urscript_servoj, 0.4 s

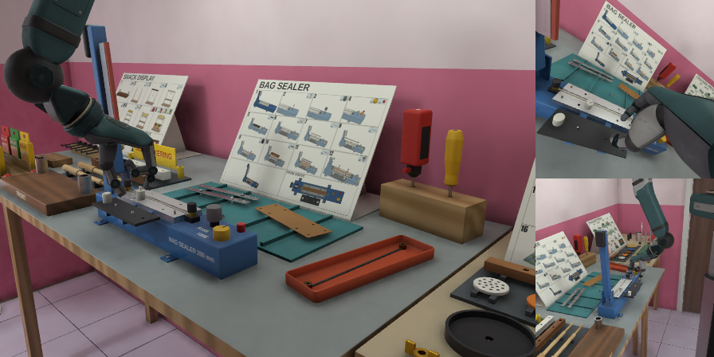R joints 54 79 128 -70 12, 281 -272 918, 17 -2 -98, 43 -90 9, 18, tips 15 24 124, 15 70 126, 7 44 74. Torso joints 934. Base. Camera -499 -459 1138, 96 -5 -26, -6 -100 -1
servoj([0.9494, 1.3856, 2.2298, -1.2267, 0.2140])
rq_move(208)
set_thumb([0.015, 0.024, 0.124])
set_index([0.015, 0.070, 0.126])
set_middle([0.007, 0.044, 0.074])
set_torso([0.934])
set_base([0.000, 0.000, 0.0000])

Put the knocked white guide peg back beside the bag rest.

servoj([0.9360, 1.4473, 2.2061, -1.3519, 0.4718])
rq_move(248)
set_thumb([0.016, 0.037, 0.121])
set_index([0.017, 0.054, 0.122])
set_middle([0.007, 0.044, 0.072])
set_base([0.000, 0.000, -0.0001])
